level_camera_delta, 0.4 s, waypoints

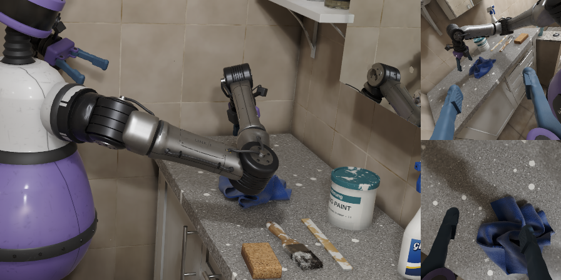R 154 641 1836, 24 92 32, 56 14 -82, 100. L -276 462 1778, 87 37 -32, -39 15 -91, 100. Camera 1674, 2 33 94, 100 -7 0

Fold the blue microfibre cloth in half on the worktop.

R519521506490518486500 L500500500
